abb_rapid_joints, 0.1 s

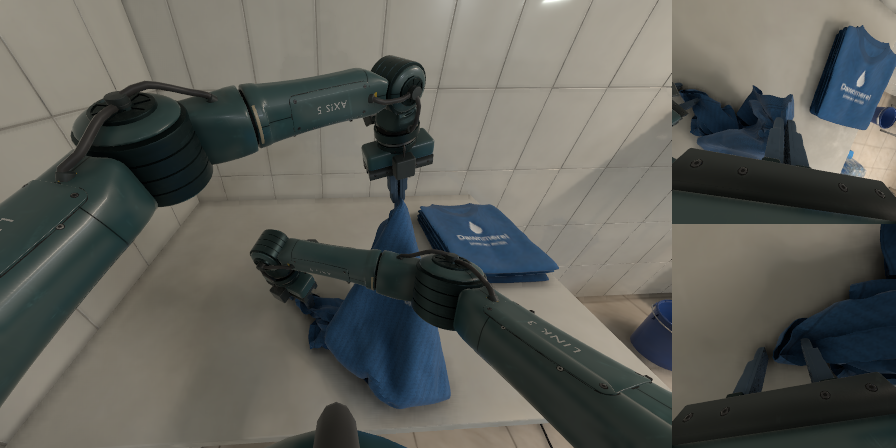R joints 70 -11 -88 59 -123 90 102, 491 88 816, 19 -16 -97, -52 -85 4, 46. L joints 107 -6 -92 56 -81 80 -108, 544 -123 1083, 24 -20 -95, 12 -96 24, 4. Torso joints 377. Base. Head 0 36. Camera 116 0 1321, 81 0 -59, 0 -100 0
T_ROB_R: MoveAbsJ [70.1,-10.5,-87.9,59.0,-123.2,90.1,101.7], vmax, fine, tool0;
T_ROB_R: g_MoveTo 46.0;
T_ROB_L: MoveAbsJ [107.1,-6.4,-91.8,55.8,-80.6,79.7,-108.2], vmax, fine, tool0;
T_ROB_L: g_MoveTo 3.7;
Set_torso [377.0];
Set_base [0.0,0.0,0.0];
Set_head [0.1,36.0];

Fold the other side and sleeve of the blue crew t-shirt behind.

T_ROB_R: MoveAbsJ [69.9,-10.5,-88.1,58.9,-123.3,89.8,101.6], vmax, fine, tool0;
T_ROB_R: g_MoveTo 45.7;
T_ROB_L: MoveAbsJ [107.0,-6.4,-91.8,55.6,-80.6,79.7,-108.3], vmax, fine, tool0;
T_ROB_L: g_MoveTo 1.0;
Set_base [0.1,0.1,0.0];
Set_head [0.2,36.1];
